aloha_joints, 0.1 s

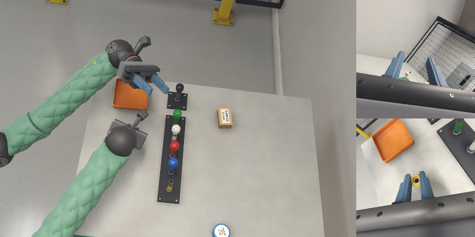R joints 59 -11 -53 60 -125 66 -10, 892 402 74, 17 63 -76, 90 -42 -14, 17. L joints 42 11 21 82 -85 77 -31, 954 380 330, 49 -82 29, -83 -34 44, 46. Torso joints 696. Camera 858 -326 1350, 12 51 -85, 99 -7 10
[0.742, 0.190, 0.360, 1.425, -1.487, 1.351, -0.538, 0.42, 1.030, -0.190, -0.929, 1.044, -2.176, 1.158, -0.176, 0.16, 0.696]

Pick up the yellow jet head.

[0.741, 0.190, 0.360, 1.424, -1.486, 1.351, -0.539, 0.42, 0.996, -0.182, -0.837, 1.067, -2.122, 1.170, -0.114, 0.00, 0.697]
